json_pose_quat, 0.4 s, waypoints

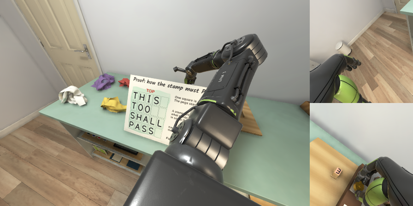R 196 -802 54, 0 0 -100, 16 -99 0, 15, tips 11 31 124, 24 60 125, 6 63 125, -10 43 56, -22 41 51. L 524 267 245, 0 0 -100, -100 0 0, 96, tips 15 12 123, 21 -106 124, 4 -106 125, -13 -107 122, -28 -104 102. Base. Head -60 40. Camera 63 -76 486, 38 -66 -65, -87 -50 0
{"right": {"position": [0.196, -0.802, 0.054], "rotation": [0.001, -0.997, -0.080, 0.002], "gripper": 0.015, "thumb": [0.011, 0.031, 0.124], "index": [0.024, 0.060, 0.125], "middle": [0.006, 0.063, 0.125], "ring": [-0.010, 0.043, 0.056], "little": [-0.022, 0.041, 0.051]}, "left": {"position": [0.524, 0.267, 0.245], "rotation": [0.001, 0.707, -0.707, 0.000], "gripper": 0.096, "thumb": [0.015, 0.012, 0.123], "index": [0.021, -0.106, 0.124], "middle": [0.004, -0.106, 0.125], "ring": [-0.013, -0.107, 0.122], "little": [-0.028, -0.104, 0.102]}, "base": [0.000, 0.000, 0.000], "head": [-1.052, 0.701]}

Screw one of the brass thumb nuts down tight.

{"right": {"position": [0.196, -0.802, 0.056], "rotation": [0.002, -1.000, 0.009, 0.002], "gripper": 0.000, "thumb": [0.022, 0.053, 0.116], "index": [0.022, 0.049, 0.121], "middle": [0.006, 0.051, 0.120], "little": [-0.021, 0.041, 0.052]}, "head": [-1.050, 0.700]}
